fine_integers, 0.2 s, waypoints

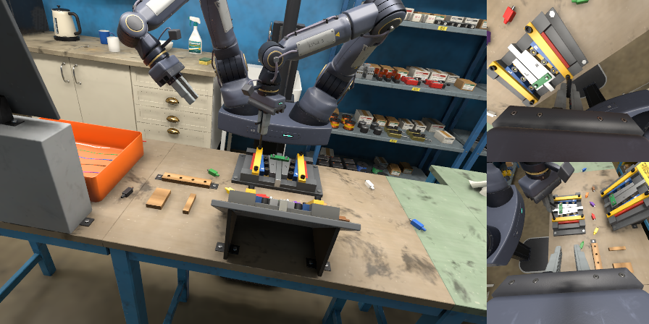R 432 -251 214, 0 71 -70, 100 1 0, 24. L 369 -39 120, -2 2 -100, -67 -74 0, 6. Base. Camera 1174 -26 487, -85 -6 -52, -14 99 10
43173,-25107,21441,-17514,-17630,-7315,2384,36874,-3880,12017,-29217,11212,353,553,0,0,0

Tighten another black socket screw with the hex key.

43197,-25061,21433,-17504,-17745,-7300,2384,36865,-3832,12037,-29253,11201,353,43,-84,1,-2
